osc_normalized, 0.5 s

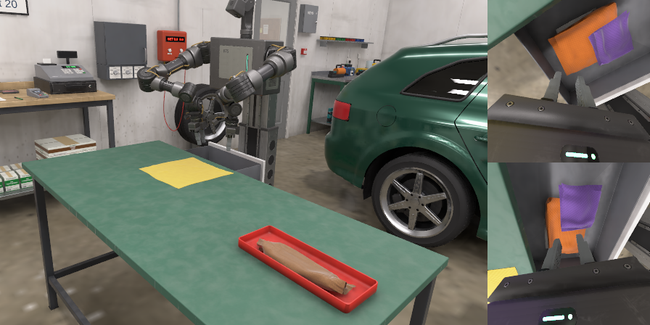R 250 -118 843, -18 11 -98, -98 -13 16, 29. L 254 74 853, -4 -12 -99, -77 -63 11, 29. Base. Camera 1719 1245 1389, -77 -56 -31, -60 80 5

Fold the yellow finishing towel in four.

[0.152, 0.055, 0.112, -0.022, -0.041, -0.068, 0.47, 0.240, 0.154, 0.109, 0.092, -0.014, 0.560, 0.47, 0.000, 0.000, 0.000]
